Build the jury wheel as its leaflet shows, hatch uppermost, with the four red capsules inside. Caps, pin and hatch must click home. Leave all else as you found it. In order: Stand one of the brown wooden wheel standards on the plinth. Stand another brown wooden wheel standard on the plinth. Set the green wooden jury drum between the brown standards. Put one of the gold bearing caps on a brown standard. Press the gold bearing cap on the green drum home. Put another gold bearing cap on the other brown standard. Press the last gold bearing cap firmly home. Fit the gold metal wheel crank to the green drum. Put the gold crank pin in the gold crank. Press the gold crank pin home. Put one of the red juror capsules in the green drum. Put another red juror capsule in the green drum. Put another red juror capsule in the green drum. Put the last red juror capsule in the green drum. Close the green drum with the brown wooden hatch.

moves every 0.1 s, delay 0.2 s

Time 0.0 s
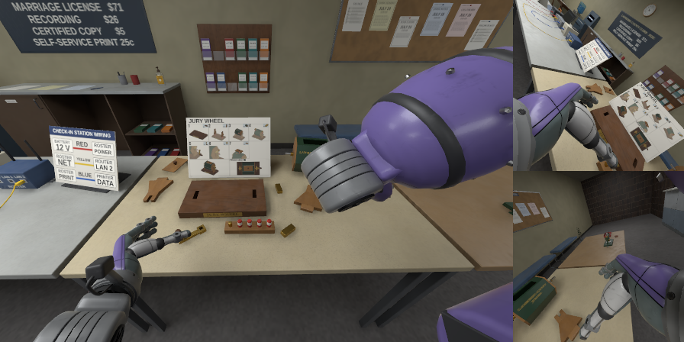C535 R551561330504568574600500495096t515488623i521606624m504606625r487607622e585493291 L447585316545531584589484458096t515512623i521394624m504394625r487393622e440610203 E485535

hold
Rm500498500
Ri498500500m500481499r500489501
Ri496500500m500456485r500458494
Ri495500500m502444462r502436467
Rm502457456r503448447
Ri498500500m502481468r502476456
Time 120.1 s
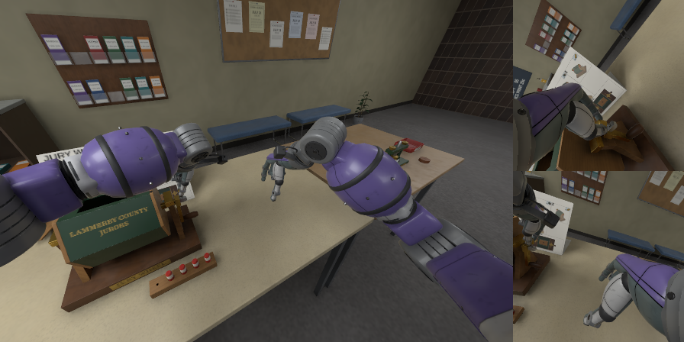C535 R508581348475597493473500596048t515504625i515591625m506544574r490541566e582573294 L440589354471594483550499413002t516465625i516441625m507455563r490457556e418539282 E485535

L500501500
L500502500
L500503500
L500502500
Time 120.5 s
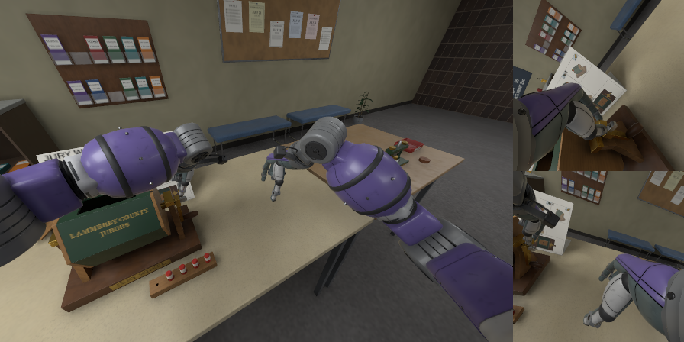C535 R508581348475597493473500596048t515504625i515591625m506544574r490541566e582573294 L440590354471594483550499413002t516465625i516441625m507455563r490457556e418539282 E485535

L500502500
L500502500
hold
L500500500
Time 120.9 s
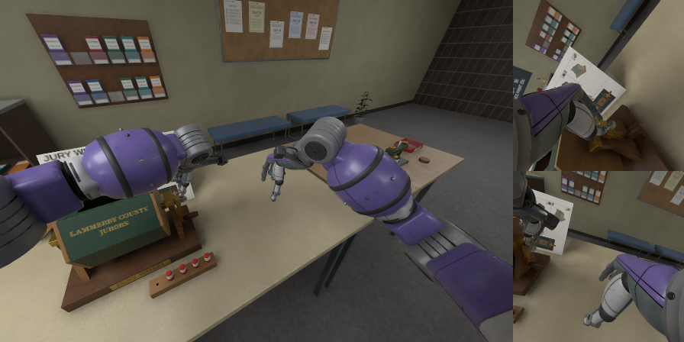C535 R508581348475597493473500596048t515504625i515591625m506544574r490541566e582573294 L440590354471594483550499413002t516465625i516441625m507455563r490457556e418539282 E485535

hold
hold
hold
hold
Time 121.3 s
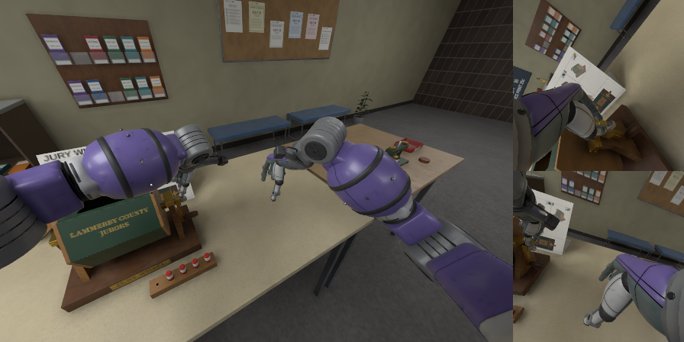C535 R508581348475597493473500596048t515504625i515591625m506544574r490541566e582573294 L440590354471594483550499413002t516465625i516441625m507455563r490457556e418539282 E485535

hold
hold
L499501501
L499502501
L500503501
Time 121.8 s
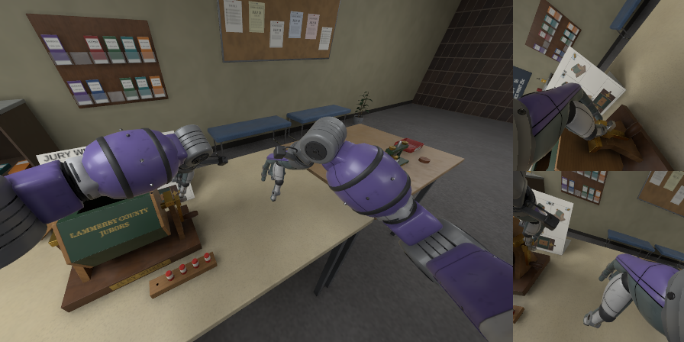C535 R508581348475597493473500596048t515504625i515591625m506544574r490541566e582573294 L440590354471594483550499413002t516465625i516441625m507455563r490457556e418539282 E485535

L500503500
L500504500
hold
hold
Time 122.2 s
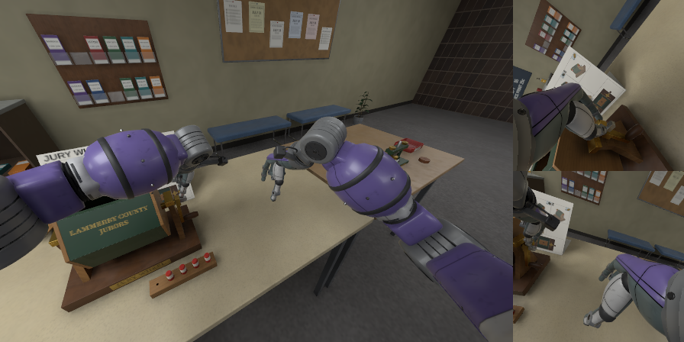C535 R508581349475597493473500596048t515504625i515591625m506544574r490541566e582573294 L440591355471594483550499413002t515465625i516441625m507455563r490457556e418540282 E485535

L500502500
hold
hold
Lt501495499i500504499
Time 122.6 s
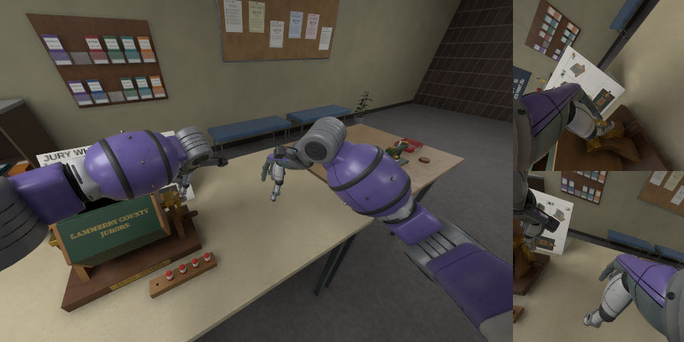C535 R508581348475597493473500596048t515504625i515591625m506544574r490541566e582573294 L440592355471594483550499413002t516465625i516441625m507455563r490457556e419540282 E485535

Lt499500500i500501500
Lt500501500i500499500
Lt500502500i500498500
Lt501502500i500498500
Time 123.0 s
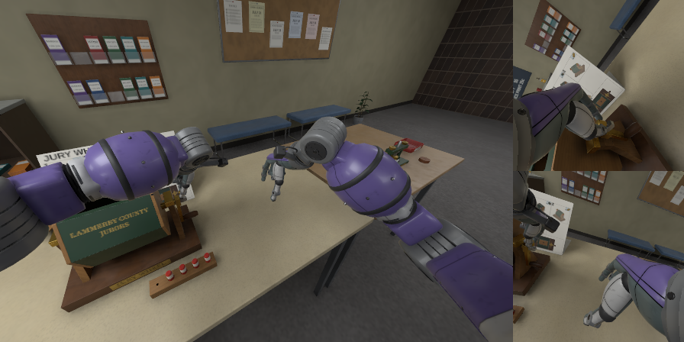C535 R508581348475597493473500596048t515504625i515591625m506544574r490541566e582573294 L440592355471594483550499413003t515466625i516440626m507455563r490457556e419540282 E485535

Lt501503500i500497500
Lt500508500i499492500m500500502r500501504
Lt499512499i499487500m500501507r500502506
Lt499516499i499483500m499500505r500502508
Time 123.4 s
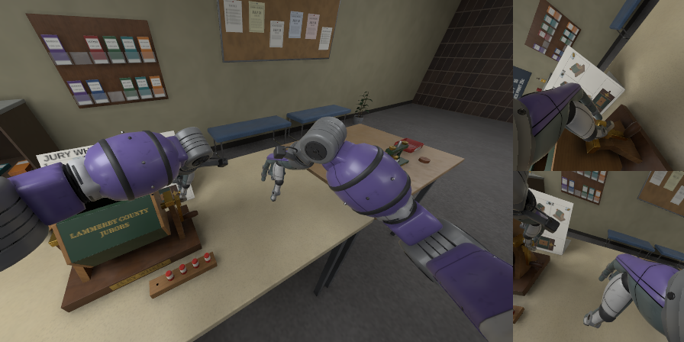C535 R508581348475597493473500596048t515504625i515591625m506544574r490541566e582573294 L440592355471594483550499413008t516469625i516438626m507455563r490457556e419540282 E485535

Lt500517499i500482500m499500506
Lt500518500i500482500m499500505r500501504
Li500489500m500501505
Lt500507500
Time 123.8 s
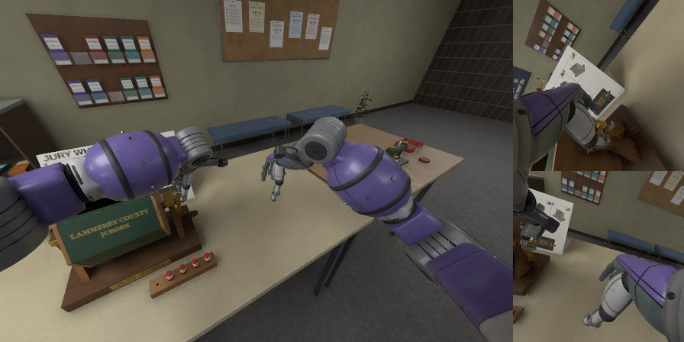C535 R508581348475597493473500596048t515504625i515591625m506544574r490541566e582573294 L440592355471594483550499413035t515487624i515418626m506456570r490460564e419540282 E485535

Lr500500501
hold
hold
L500497500
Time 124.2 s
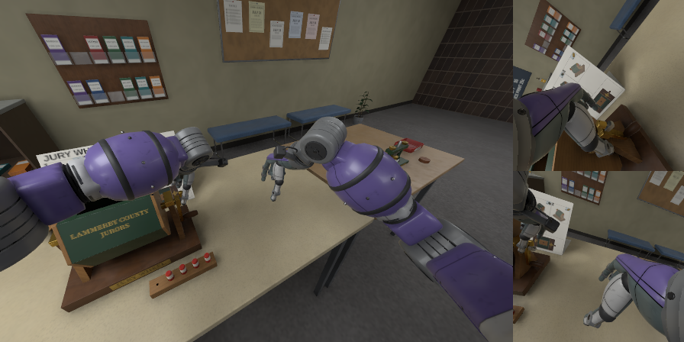C535 R508581348475597493473500596048t515504625i515591625m506544574r490541566e582573294 L440592355471594483550499413048t515497625i515410626m506457574r490460566e419540282 E485535

L500492500
L499488501
L499487502501500500500
L498490503501500499500
L497494504502500497500
